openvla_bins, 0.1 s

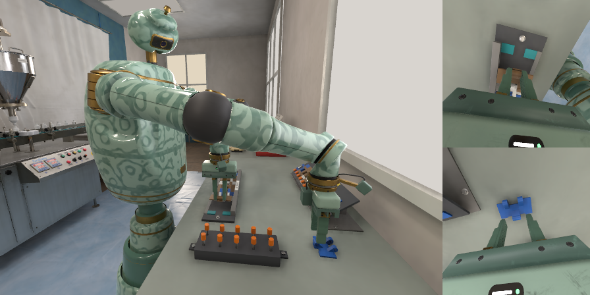R 245 213 520, 3 98 22, -18 22 -96, 42. L -4 166 706, 1 98 21, -99 -2 14, 19. Base. Camera 365, -2 -98 -21

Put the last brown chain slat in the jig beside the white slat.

128 129 128 127 129 128 96 128 133 129 130 127 127 25 128 128 128
